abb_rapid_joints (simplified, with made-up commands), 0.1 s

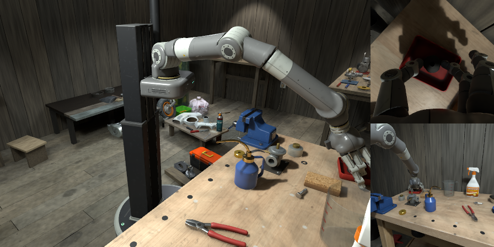R joints 30 73 26 55 -23 36 47, 878 -201 29, 48 10 -87, 27 -96 4, 42, tips 0 -34 176, 30 95 176, 0 32 178, -30 95 176. Torso joints 862. Camera 501 -1148 558, -26 87 -41, 96 29 1
MoveAbsJ [30.3,72.7,26.1,54.7,-22.7,36.0,47.1], v10, fine, tool0;
g_MoveTo 42.1;
Set_thumb [0.0,-33.8,175.6];
Set_index [30.3,94.8,175.9];
Set_middle [0.0,31.6,177.9];
Set_ring [-30.3,94.9,176.0];
Set_torso [862.4];

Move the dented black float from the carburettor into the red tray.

MoveAbsJ [30.3,72.5,26.0,55.0,-22.7,35.8,47.4], v20, fine, tool0;
g_MoveTo 51.1;
Set_thumb [0.0,-39.8,175.6];
Set_index [30.3,98.8,173.9];
Set_middle [0.0,36.6,177.9];
Set_ring [-30.3,98.9,174.0];
